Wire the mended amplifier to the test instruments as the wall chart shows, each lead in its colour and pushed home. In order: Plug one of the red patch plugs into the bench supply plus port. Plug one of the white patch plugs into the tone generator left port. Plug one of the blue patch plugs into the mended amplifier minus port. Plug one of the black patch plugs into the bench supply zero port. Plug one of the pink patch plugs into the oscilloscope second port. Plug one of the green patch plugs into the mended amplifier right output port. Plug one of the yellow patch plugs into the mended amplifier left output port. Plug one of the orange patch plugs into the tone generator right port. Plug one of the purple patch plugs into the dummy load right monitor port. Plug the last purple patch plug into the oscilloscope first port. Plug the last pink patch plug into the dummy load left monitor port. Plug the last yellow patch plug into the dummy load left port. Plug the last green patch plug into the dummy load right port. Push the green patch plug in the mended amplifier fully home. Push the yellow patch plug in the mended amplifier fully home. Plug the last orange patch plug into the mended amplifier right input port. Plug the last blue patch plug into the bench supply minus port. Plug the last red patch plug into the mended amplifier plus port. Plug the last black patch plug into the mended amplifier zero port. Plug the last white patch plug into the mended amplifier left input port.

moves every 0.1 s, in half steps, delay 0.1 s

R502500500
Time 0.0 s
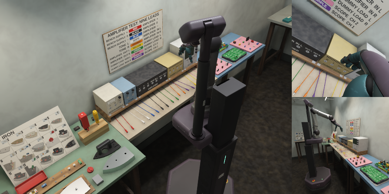C541 R553742631500600500444500583096t515488623i521606624m504606625r487607622l472604602e568658528

Rm500498500
Ri498500500m500481499r500489501l500498501
Ri496500500m500456485r500458494l502476507
Ri495500500m502446462r502437467l506446496
Rm502461457r503451448l507440468
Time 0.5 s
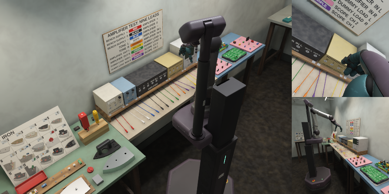C541 R553742631500600500444500583085t515488623i518605624m504570616r487575619l473587608e568658528

Ri498500500m502484471l505464455
Rl501490466
Rm500499494l500501485
R500498498t500501500i500499500m500500495r500501495
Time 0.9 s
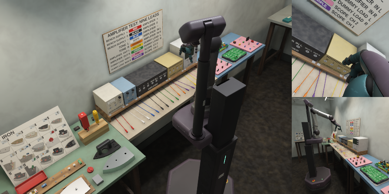C541 R553742631500600500444500583071t515488623i515605624m506543578r490539570l478538562e568658528

R500476498t500512501i500489501l500501497
R500440498t500515501i500487501
R502404500t500513498i500485494
R502386498t500511492i500486486
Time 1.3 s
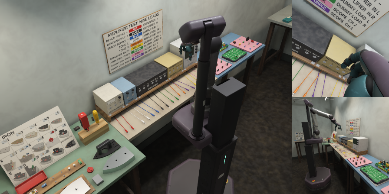C541 R553737631500600500444500583052t515501624i515593625m506544574r490540566l478539560e569658527

R502402498t501512484i501488484
R502436498t501510486i501490490
Rt500511490i501490496
Rt501511496i501490499
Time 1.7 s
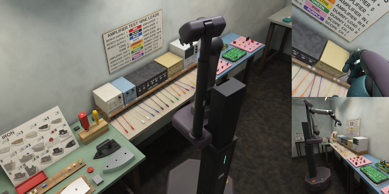C541 R553723631500600500444500583029t516515609i516575608m506544574r490540566l478539559e569658523

Rt501511499i501492500
Rt501509500i501495500
Ri500496500
Rt500498500
